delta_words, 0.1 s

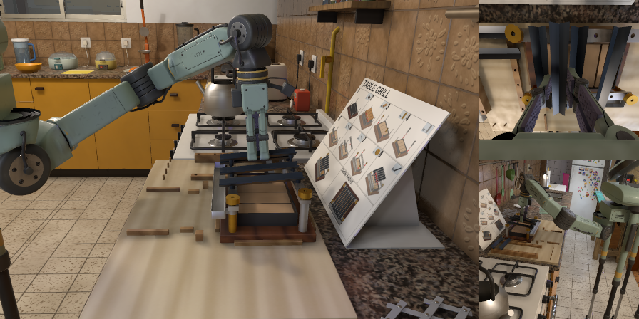R 42 268 817, 9 100 0, 3 0 -100, 25. Base. Camera 401, 0 34 94, 100 -1 0

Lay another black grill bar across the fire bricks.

R down 6 tipaway 0 close 11 B500500500
